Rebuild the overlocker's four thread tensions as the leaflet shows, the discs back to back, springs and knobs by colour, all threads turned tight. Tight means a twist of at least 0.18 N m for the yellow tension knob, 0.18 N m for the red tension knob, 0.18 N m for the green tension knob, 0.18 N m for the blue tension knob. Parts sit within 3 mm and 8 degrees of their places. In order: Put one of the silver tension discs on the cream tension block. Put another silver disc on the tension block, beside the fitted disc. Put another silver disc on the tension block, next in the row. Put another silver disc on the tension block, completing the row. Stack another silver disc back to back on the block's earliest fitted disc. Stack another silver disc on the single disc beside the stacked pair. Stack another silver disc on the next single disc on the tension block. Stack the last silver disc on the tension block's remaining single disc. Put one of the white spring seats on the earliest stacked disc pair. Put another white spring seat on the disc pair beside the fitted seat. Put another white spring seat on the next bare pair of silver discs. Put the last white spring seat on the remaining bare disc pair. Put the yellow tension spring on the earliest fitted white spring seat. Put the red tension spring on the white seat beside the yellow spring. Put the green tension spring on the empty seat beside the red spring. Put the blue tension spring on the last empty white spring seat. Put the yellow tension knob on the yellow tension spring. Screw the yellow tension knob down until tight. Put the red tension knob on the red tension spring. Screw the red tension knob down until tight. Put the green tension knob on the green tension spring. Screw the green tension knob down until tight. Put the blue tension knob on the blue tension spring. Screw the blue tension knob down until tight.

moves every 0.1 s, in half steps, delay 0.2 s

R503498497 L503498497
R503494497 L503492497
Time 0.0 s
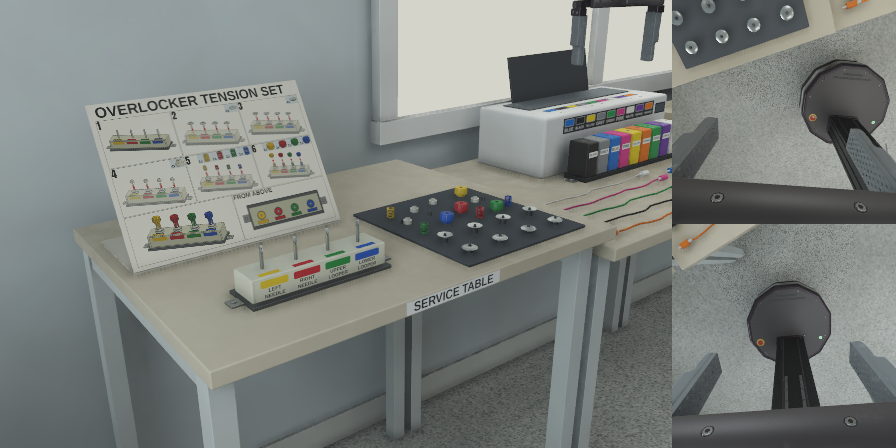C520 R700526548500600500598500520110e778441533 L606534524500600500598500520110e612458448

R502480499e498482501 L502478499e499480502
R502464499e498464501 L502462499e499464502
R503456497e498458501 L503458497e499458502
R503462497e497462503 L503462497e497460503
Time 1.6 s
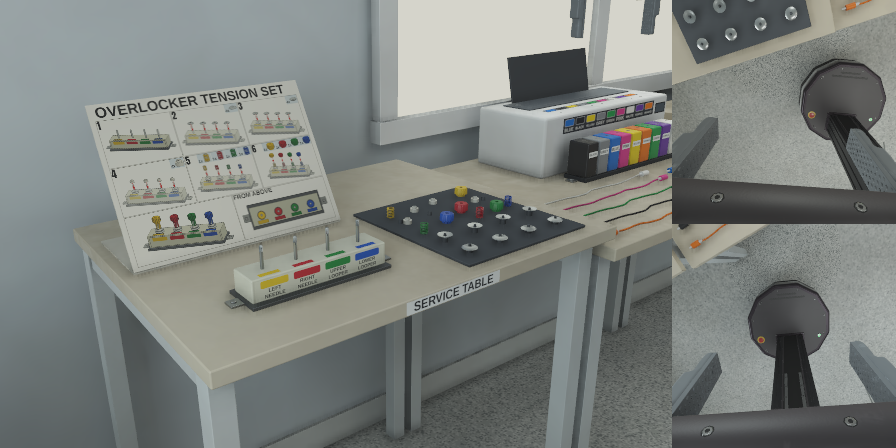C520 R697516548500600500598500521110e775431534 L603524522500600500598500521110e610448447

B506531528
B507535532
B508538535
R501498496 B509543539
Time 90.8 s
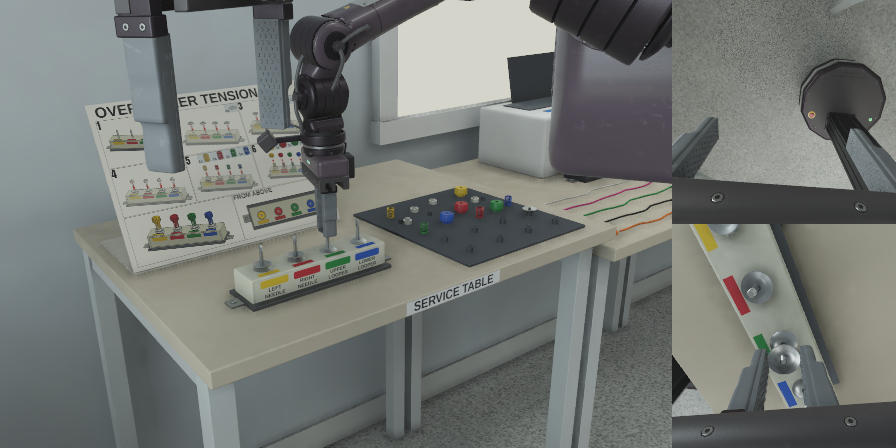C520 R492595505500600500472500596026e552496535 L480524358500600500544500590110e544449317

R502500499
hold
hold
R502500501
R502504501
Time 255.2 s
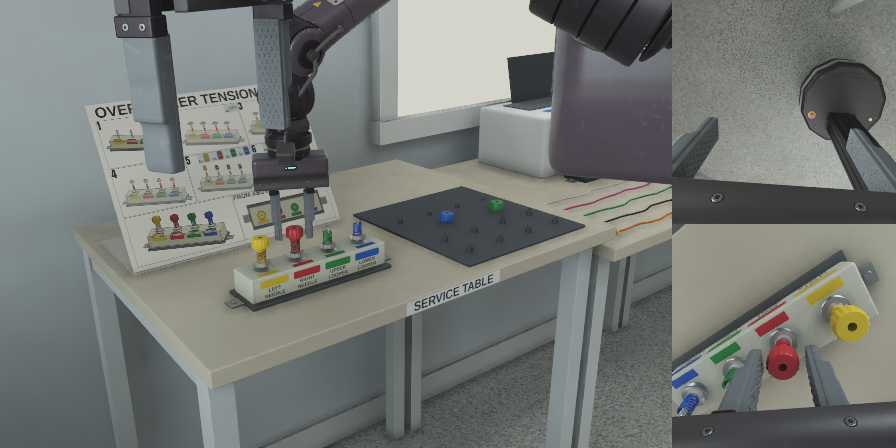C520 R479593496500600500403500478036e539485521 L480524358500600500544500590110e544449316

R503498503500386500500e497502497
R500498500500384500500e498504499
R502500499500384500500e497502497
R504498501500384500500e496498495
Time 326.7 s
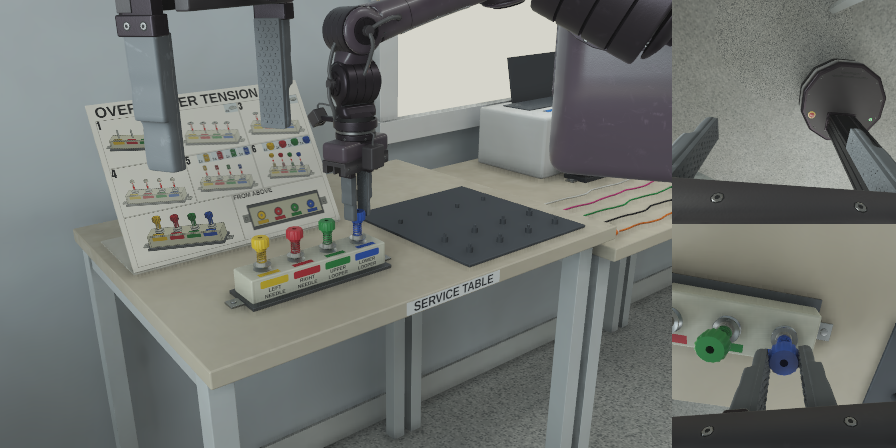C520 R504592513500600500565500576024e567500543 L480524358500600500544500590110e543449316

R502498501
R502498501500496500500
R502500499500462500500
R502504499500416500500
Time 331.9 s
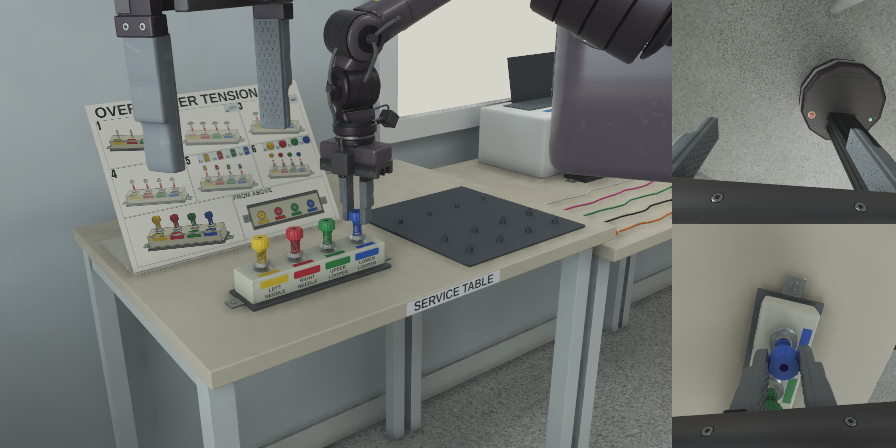C520 R504593513501600500572500431024e564490541 L480524358500600500544500590110e543449316

R502500501502616499500
R504500501502616499500
R504500501500616500500e502514501
R504500501502616499500
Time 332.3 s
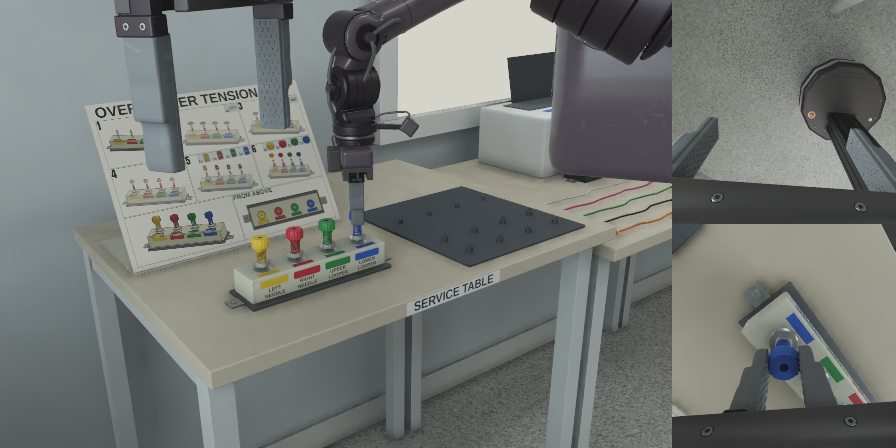C520 R504593513501600500492500400024e565494542 L480524358500600500544500590110e543449316

R504500501502616499500
R502500501502616499500
R502500501502616499500e498508499
R502500501502616499500e493496498
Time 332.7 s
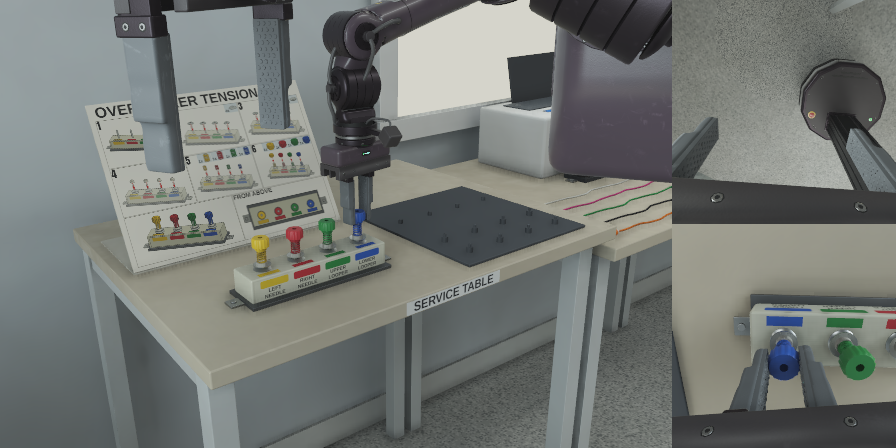C520 R504593513500600500418500443024e566498543 L480524358500600500544500590110e543449316

R502500501502614499500
R502500501502614499500e494498500
R502500501502616499500e491492498
R502500501502616499500
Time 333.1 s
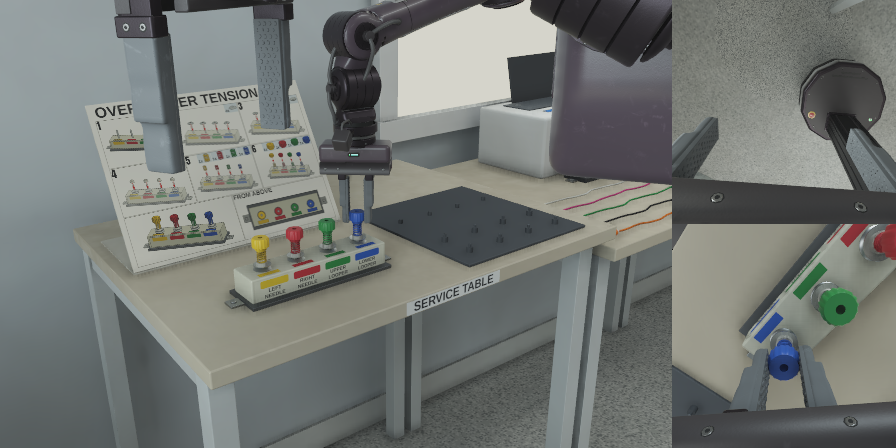C520 R504593513500600500404500527024e567500543 L480524358500600500544500590110e543449316

R502500501500616500500e495500497 Le492498502
R502500501500616500500e496496499
R502500501500616500500
R502500501500616500500e494500500
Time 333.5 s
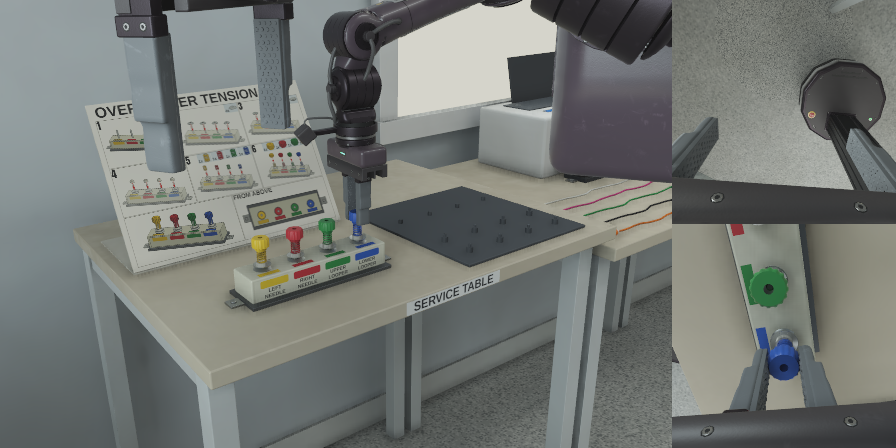C520 R504593513500600500461500592024e567499543 L480524358500600500544500590110e543449316

R502500501500616500500e493494498
R502500501500612500500
R502500501500576500500
R502500501500530500500
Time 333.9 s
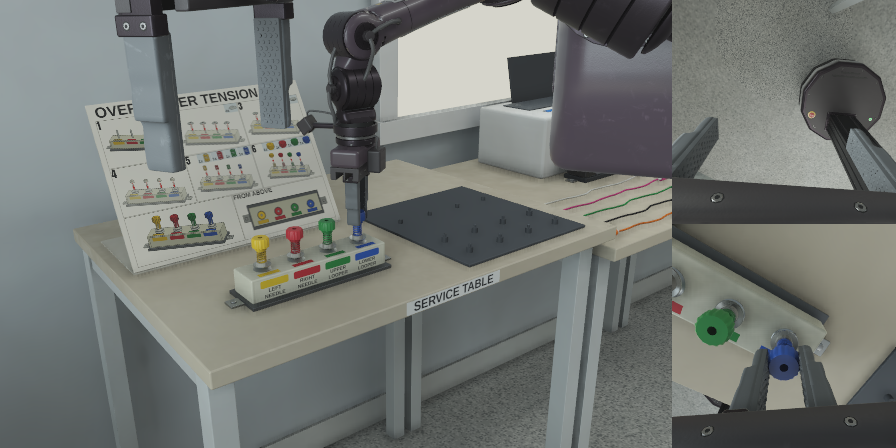C520 R504593513500600500546500589024e567499543 L480524358500600500544500590110e543448316

hold
hold
R502500501500500500512
hold
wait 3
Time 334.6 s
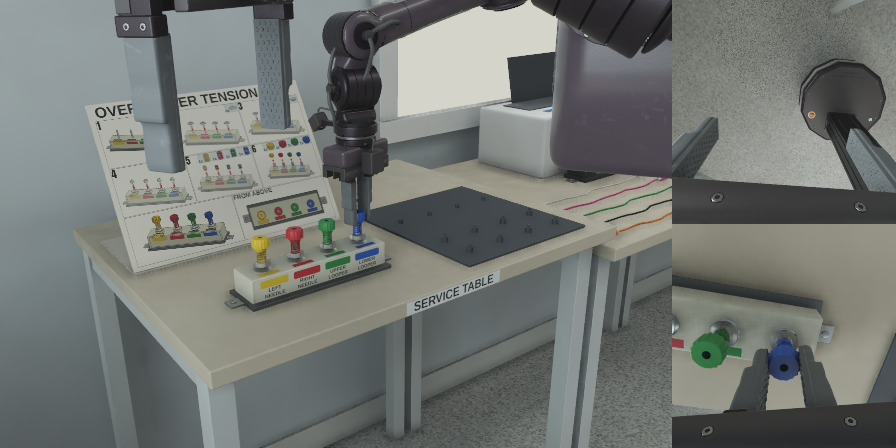C520 R504593513500600500566500575024e567501543 L480524358500600500544500590110e543448316

hold
R504498499500480500500
R504498499500436500500e491488498
R502498499500400500500
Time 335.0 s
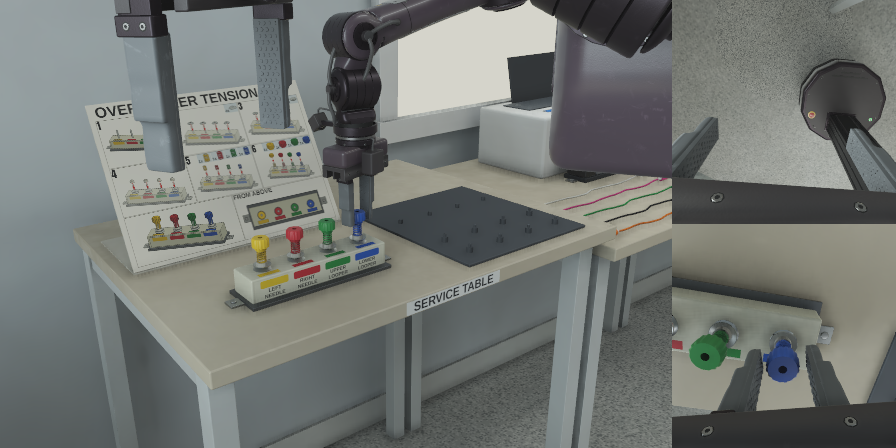C520 R504594513500600500566500575036e567501543 L480524358500600500544500590110e543448316

R500498500500386500500
R502498499500384500500e490482495
R502500501500384500500
R502498499500384500500
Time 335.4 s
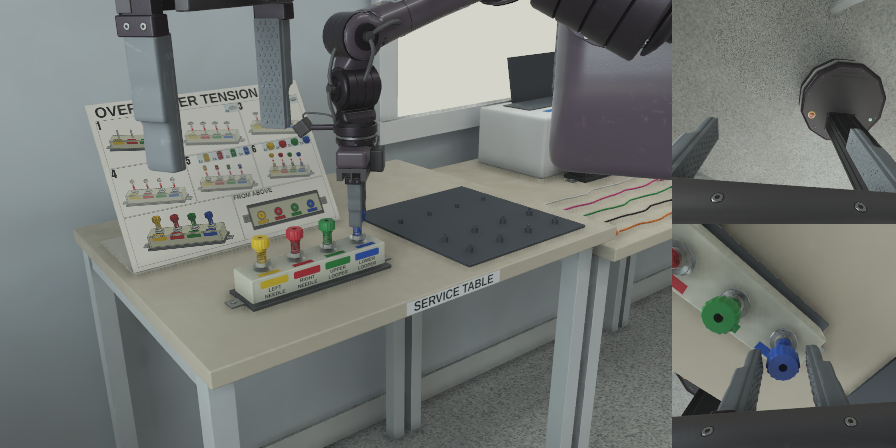C520 R504593513500600500506500600036e566498543 L480524358500600500544500590110e543449316

R502498499500384500500e493478496
R502498499500384500500
R502498499500386500500
R502500499500386500500e489478493
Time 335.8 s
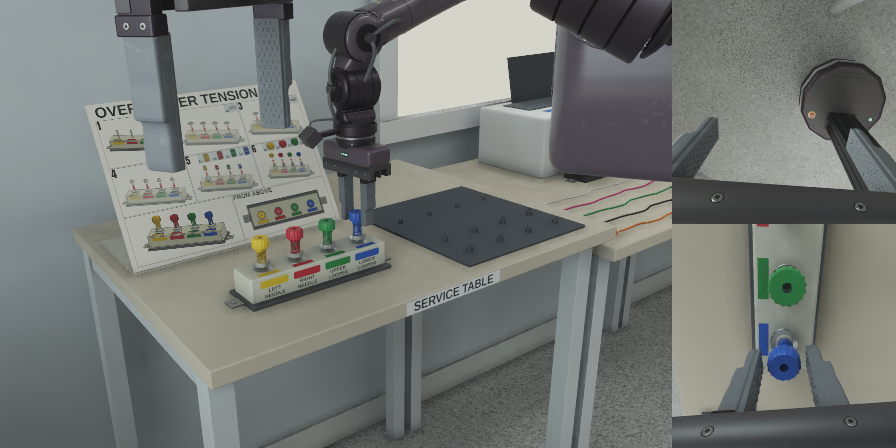C520 R504594513500600500426500567036e565494542 L480524358500600500544500590110e543449316

R502500501500384500500
R502498501500384500500
R502498499498384501500e491480492
R502498499498384501500e491484492
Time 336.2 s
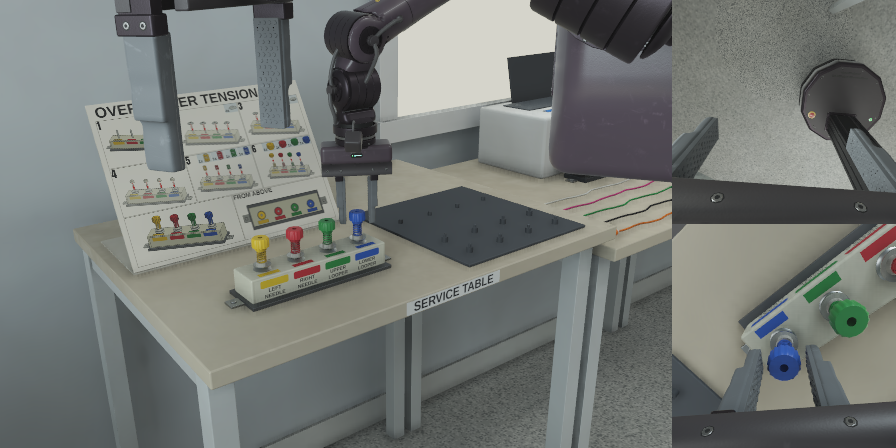C520 R504594513500600500401501486036e563489541 L480524358500600500544500590110e543449316

R502498501500384500500e494492495
R502500501500386500500e498504501
R502498499500386500500
R502500499500384500500e501504502
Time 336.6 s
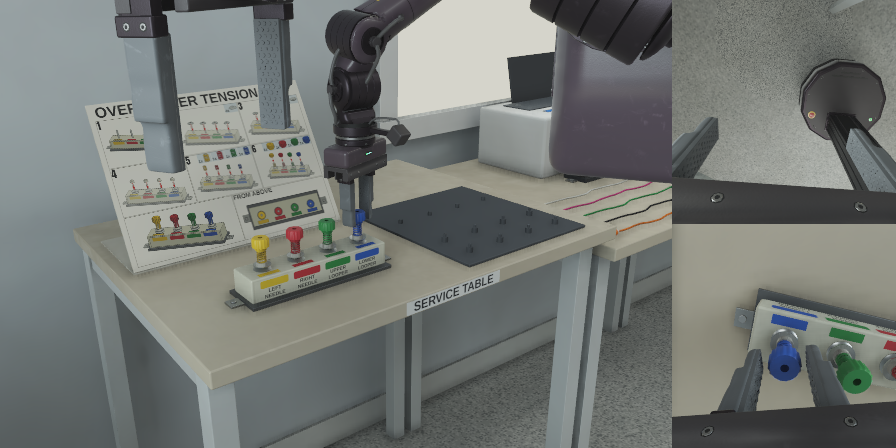C520 R504594513501600500449500414036e562486539 L480524358500600500544500590110e543449316

R502500499500384500500
R502498501500384500500e498500499
R502498501498384501500e500502500
R502500499498384501500e500502500
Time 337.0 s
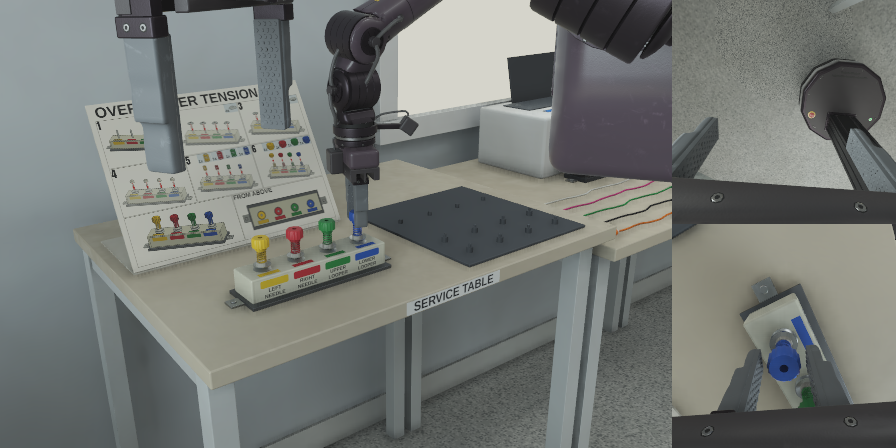C520 R504594513501600500533500406036e562486539 L480524358500600500544500590110e543449316

R502498499500384500500e495502497
R502498499500384500500
R502500501500384500500
R502498501500402500500
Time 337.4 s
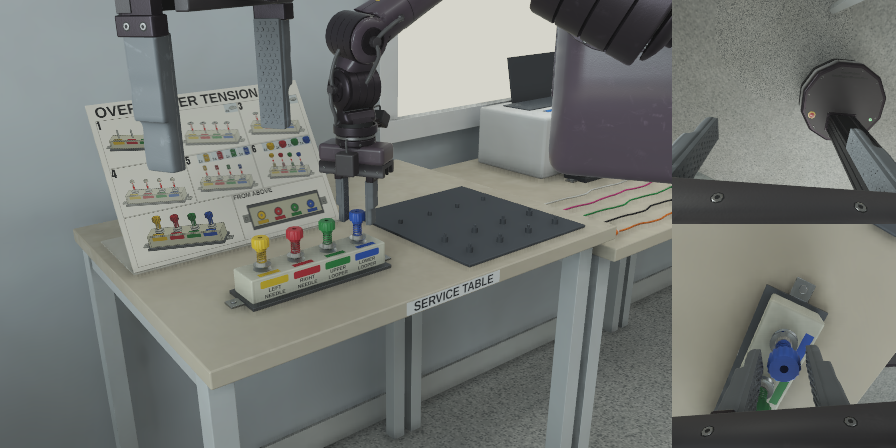C520 R504593513500600500594500467036e562486539 L480524358500600500544500590110e543449316

R504498499500448500500
hold
hold
R502500501500500500464
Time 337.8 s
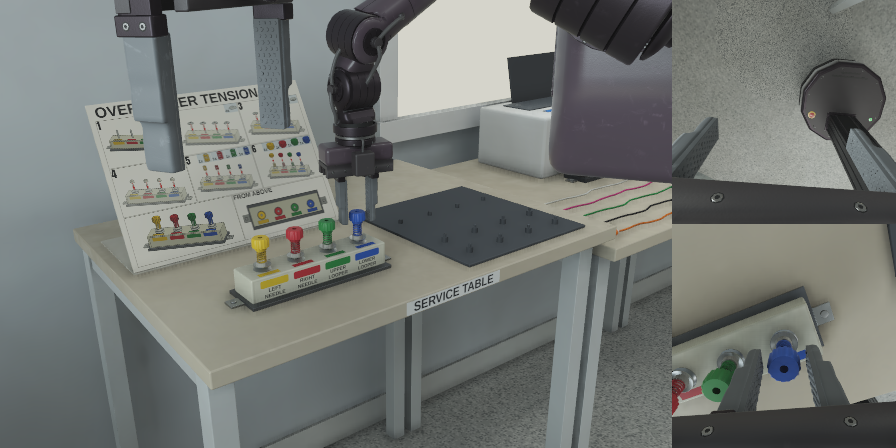C520 R504593513500600500595500532036e561483538 L480524358500600500544500590110e543449316

hold
hold
hold
hold
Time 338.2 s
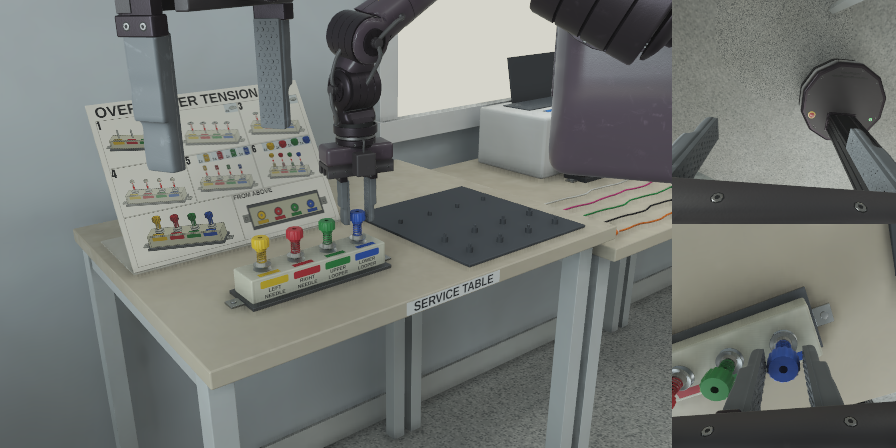C520 R504594513500600500594500533025e561483538 L480524358500600500544500590110e543449316

hold
R504498499500504500500
R504498499500540500500
R504498499500586500500
R504498499500610500500
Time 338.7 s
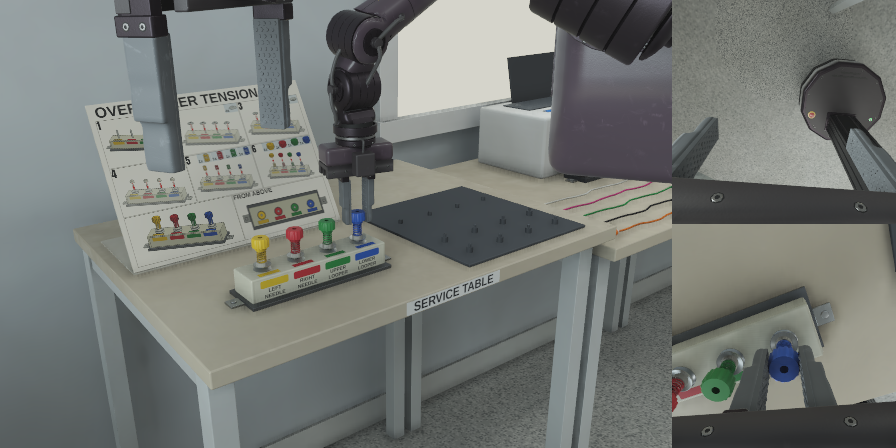C520 R504594513500600500596500528024e561483538 L480524358500600500544500590110e543449316

R504498499500616500500
R502498499500616500500e501520504
R502498499500616500500
R502498499500616500500
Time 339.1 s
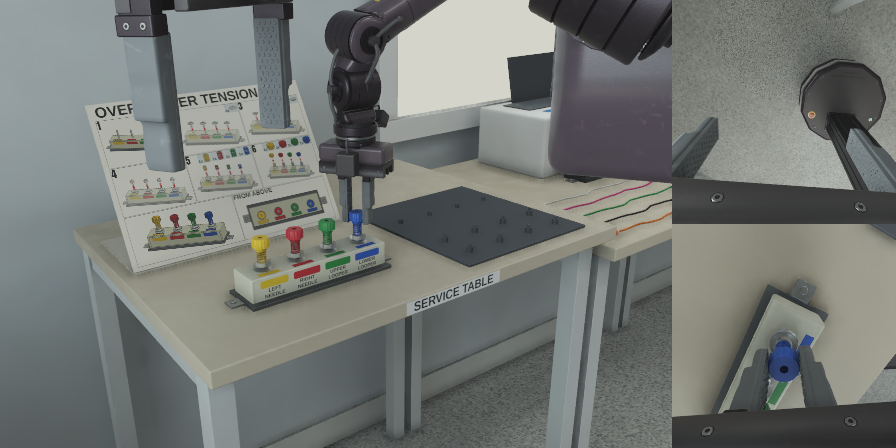C520 R504594513500600500586500448024e563488540 L480524358500600500544500590110e543449316

R502498499500616500500
R502498499500616500500e503516503
R502498501500616500500
R502498501500616500500
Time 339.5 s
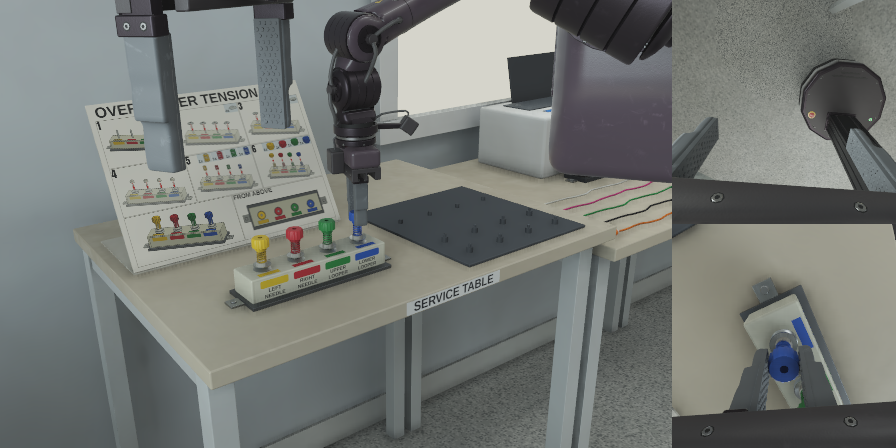C520 R504594513500600500514500401024e565493542 L480524358500600500544500590110e543449316

R501498502502616499500
R501498502502616499500e498514501
R502498501502616499500
R502498501502616499500
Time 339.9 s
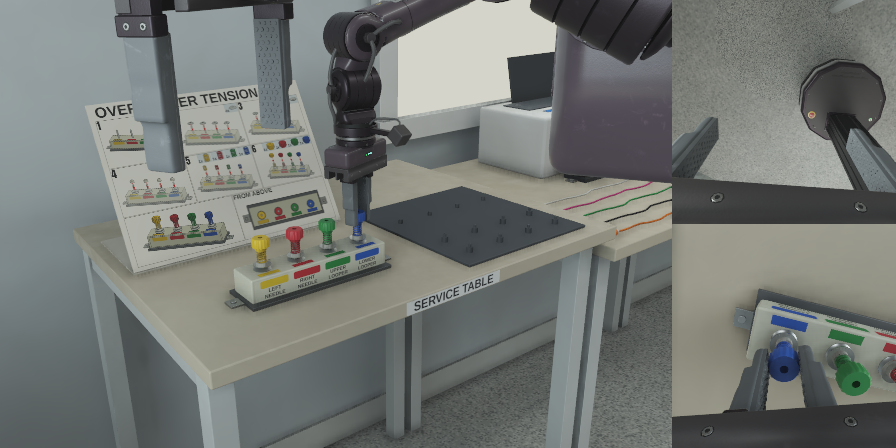C520 R504594513500600500432500426024e566497542 L480524358500600500544500590110e543449316

R503498503502616499500e496502499
R503500503502616499500e493494498
R503500503502616499500
R503500503502616499500e494498500
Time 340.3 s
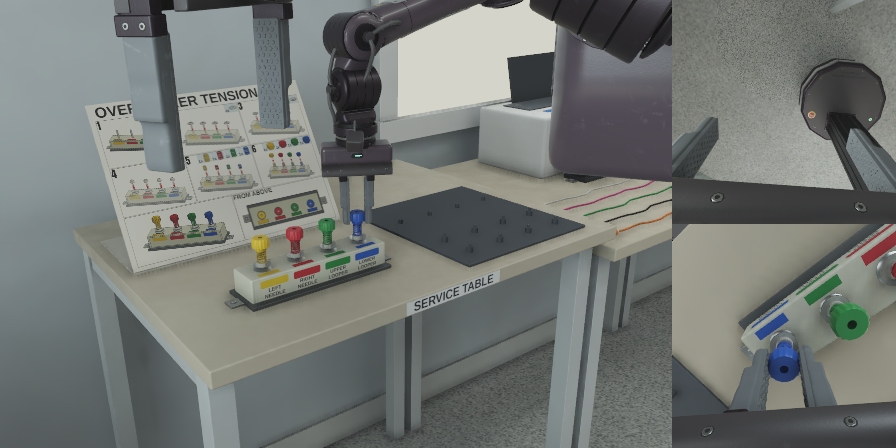C520 R504594513500600500400500506024e567499543 L480524358500600500544500590110e543449316

R503500503502616499500
R505500503502614499500e498504499
R505500503500616500500e493492498 Le494496502
R505500503500616500500
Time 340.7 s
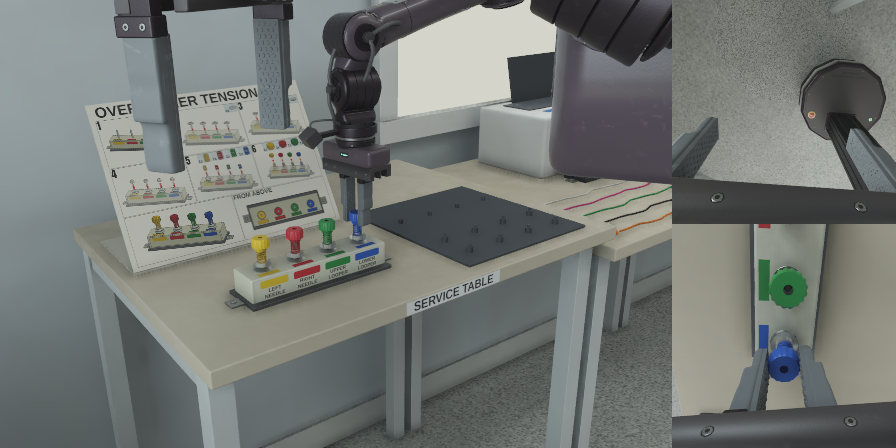C520 R504594513500600500442500581024e567500543 L480524358500600500544500590110e543449316

R504500501499614498500e498508499
R504500501499616498500
R504500501500614500500
R504500501500576500500
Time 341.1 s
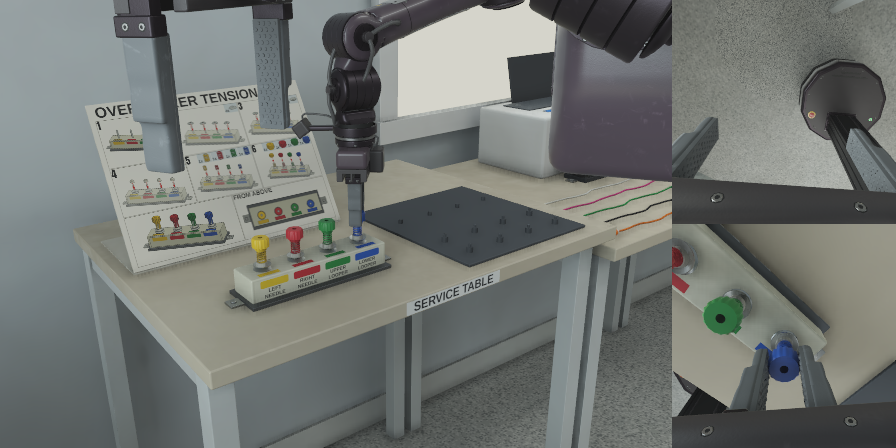C520 R504594513500600500525500597024e567500543 L480524358500600500544500590110e543449316

R504500501500530500500
hold
hold
R504500501500498500512
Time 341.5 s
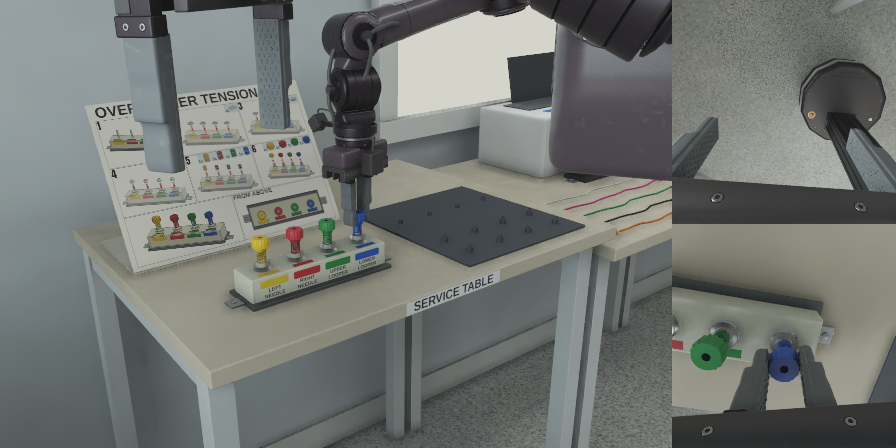C520 R504594513500600500566500575024e567503543 L480524358500600500544500590110e543449316

hold
hold
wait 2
R502498499500500500500
R502498499500498500500
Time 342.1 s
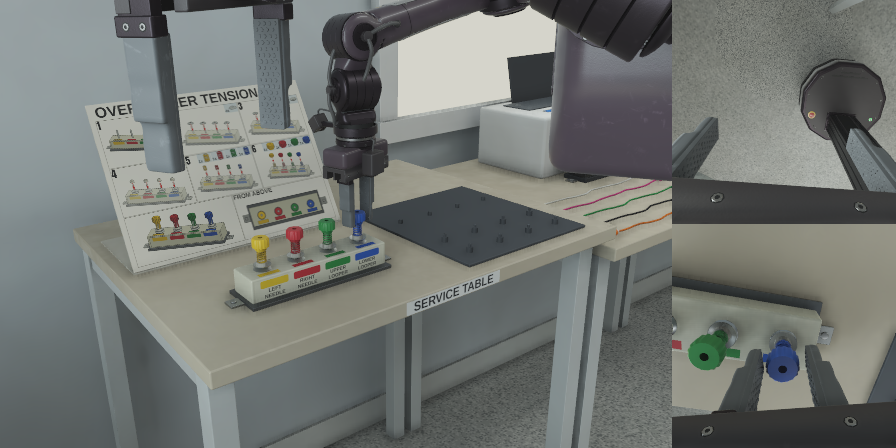C520 R504594513500600500565500576036e568503543 L480524358500600500544500590110e543449316

R502498499500460500500e493492498
R502498499500414500500
R502498499500390500500e489484497
R502498499500384500500
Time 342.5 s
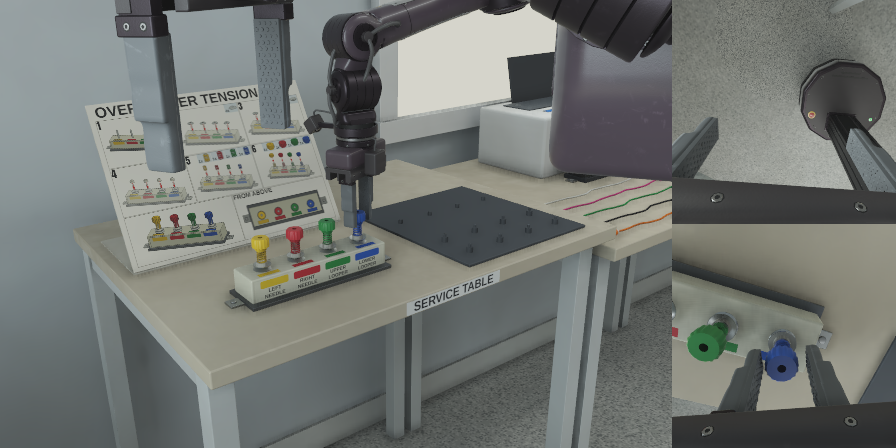C520 R504594513500600500547500588036e567502543 L480524358500600500544500590110e543449316

R502498499500384500500e490478495
R502500499500384500500
R502498499500384500500
R502498499498386501500
